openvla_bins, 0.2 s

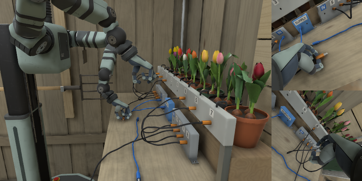R 32 -23 713, 2 97 26, 100 -3 5, 12, tips 14 22 90, 14 57 91, 5 36 62, -8 34 55. L -61 154 971, 8 99 -15, -98 5 -17, 1, tips 14 -28 90, 17 -47 91, 6 -37 55, -8 -34 49. Base. Camera 1198, -1 -97 -26

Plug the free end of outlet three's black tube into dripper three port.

128 128 128 128 128 128 39 128 128 128 128 128 128 128 128 128 128 128 128 128 117 125 126 116 132 0 128 127 127 128 129 127 128 128 127 128 127 127 128 128 128
